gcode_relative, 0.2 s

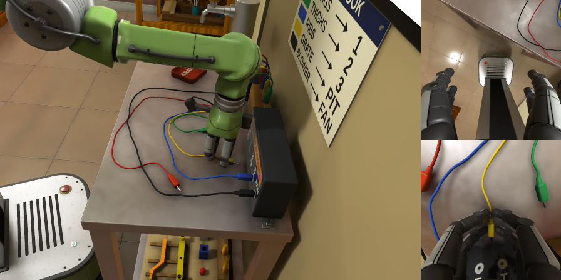R 527 -354 15, 0 0 -100, 65 76 0, 1, tips 18 -8 147, 18 10 147, -18 13 147, -18 -13 147. L 311 70 207, 0 0 -100, 0 -100 0, 126, tips 18 74 147, 18 -74 147, -18 -74 147, -18 74 147. Base. Camera 246 -793 539, 37 64 -68, 91 -41 11

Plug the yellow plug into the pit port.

T1 G91 G1 X0.0 Y0.0 Z0.0 A0.0 B0.0 C0.0 S0.0
T1 M100 (thumb) 0.0 2.6 -0.4
T1 M100 (index) 0.0 -3.6 -0.3
T1 M100 (middle) 0.0 3.5 -0.5
T1 M100 (ring) 0.0 -2.6 0.2
